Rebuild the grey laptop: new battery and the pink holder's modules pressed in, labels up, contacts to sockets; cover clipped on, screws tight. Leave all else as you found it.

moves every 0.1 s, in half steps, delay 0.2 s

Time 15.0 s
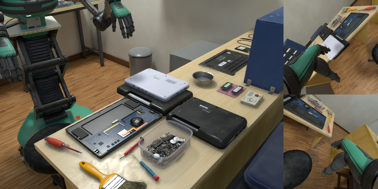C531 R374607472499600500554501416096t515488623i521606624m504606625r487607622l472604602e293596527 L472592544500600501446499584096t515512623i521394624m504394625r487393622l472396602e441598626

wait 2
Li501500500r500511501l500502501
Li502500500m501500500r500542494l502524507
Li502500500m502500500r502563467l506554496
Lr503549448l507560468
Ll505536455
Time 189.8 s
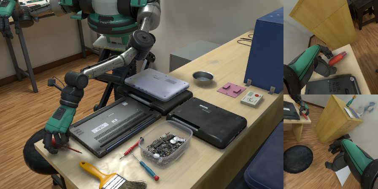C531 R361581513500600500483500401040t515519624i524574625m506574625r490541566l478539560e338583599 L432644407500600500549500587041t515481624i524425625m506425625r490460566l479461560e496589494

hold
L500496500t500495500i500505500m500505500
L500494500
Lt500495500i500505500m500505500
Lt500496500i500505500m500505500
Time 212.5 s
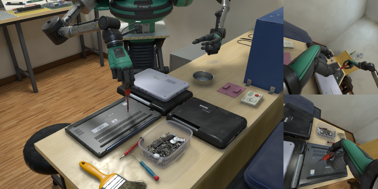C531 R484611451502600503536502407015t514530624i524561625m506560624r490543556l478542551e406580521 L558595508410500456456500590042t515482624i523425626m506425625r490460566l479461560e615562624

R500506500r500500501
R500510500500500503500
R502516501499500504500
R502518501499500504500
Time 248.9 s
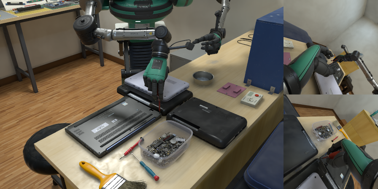C531 R514622448500600503462503408010t515533624i524558625m506558624r490543556l478542551e445576506 L558594509410500456456500590042t515482624i523425626m506425625r490460566l479461560e615562624

R502504501499558502500
R500504503500540500500
R500504503500520500500
hold
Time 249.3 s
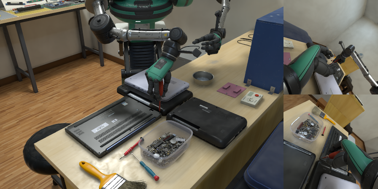C531 R514622449501600503421503439010t515533624i524558625m506559624r490543556l478542551e461575508 L558594509410500456456500590042t515482624i523425626m506425625r490460566l479461560e615562624

hold
R500498500
R500492500502492501500e488486490
R498490499503454500500e445488482
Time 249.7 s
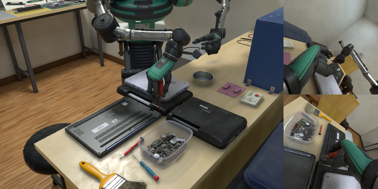C531 R514622449502600502416502446010t515533624i524558625m506559624r490543556l478542551e464575509 L558594509410500456456500590042t515482624i523425626m506425625r490460566l479461560e615562624

R496494499503414500500e405498480
R493498499503392500500
R494500501503386500500
R497498500503386500500
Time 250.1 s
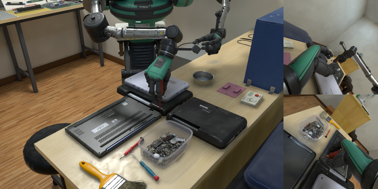C531 R514621448500600504445503416010t515534624i524558625m506559625r490543556l478542551e454574506 L558595508410500456456500590042t515482624i523425626m506425625r490460566l479461560e615562624

R500498500502386501500
R501498498502386501500
R503498500503388500500
R501498498501392498500
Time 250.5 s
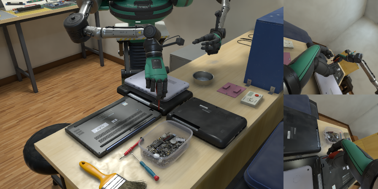C531 R514621448495600504524506403010t515534624i524558625m506559625r490543556l478542551e434574506 L558594508410500456456500590042t515482624i523425626m506425625r490460566l479461560e615562624

R501496498498394499500
R501496498498396499500
R501498498500398500500
R502500501500394500500t501515495m500492497
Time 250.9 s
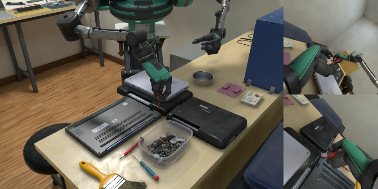C531 R514621448492600501580507441010t515534624i524558625m506559625r490543556l478542551e427572507 L558594508410500456456500590042t515482624i523425626m506425625r490460566l479461560e615562624

R502500501498390499500
R502498501500416497500
R502496501500460497500
R500498500500490500500
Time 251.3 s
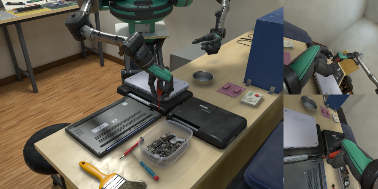C531 R514622448494600494597507521010t516533624i524558625m506559625r490543556l478542551e436571505 L558595508410500456456500590042t515482624i523425626m506425625r490460566l479461560e615562624

hold
hold
R502500501
R503500500
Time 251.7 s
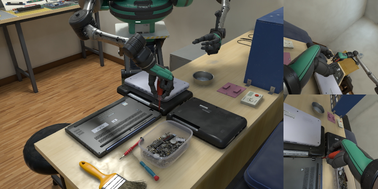C531 R514621448495600493595507531010t516533624i524558625m506559625r490543556l478542551e441570504 L558594508410500456456500590042t515482624i523425626m506425625r490460566l479461560e615562624

R501502498
R501504498
R500504500
R500502500
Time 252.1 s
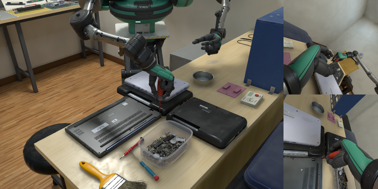C531 R514622448495600493595507530010t516533624i524558625m506559625r490543556l478542551e441570504 L558595508410500456456500590042t515482624i523425626m506425625r490460566l479461560e615562624

hold
R500500500
hold
R500500500500502500500
R498502499500514500500
R498504499500528500500
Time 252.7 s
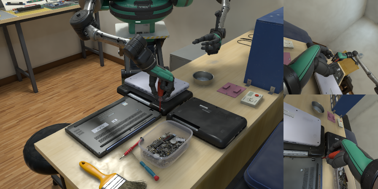C531 R514622448495600493595507530010t516533624i524558625m506558625r490543556l478542551e442570504 L558595508410500456456500590042t515482624i523425626m506425625r490460566l479461560e615562624

R498504499500542500500t501515495m499491496
R498504499500552500500
R498506499500566500500
R496506499500576500500
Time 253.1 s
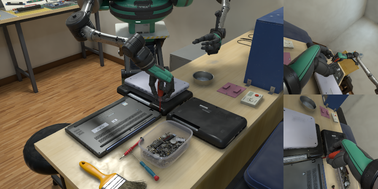C531 R514622448494600495599507508010t516534624i524558625m506558625r490543556l478542551e437572505 L558594509410500456456500590042t515482624i523425626m506425625r490460566l479461560e615562624

R496506499500582500500
R497506500500586500500
R499504502500584500500
R497504500500578500500
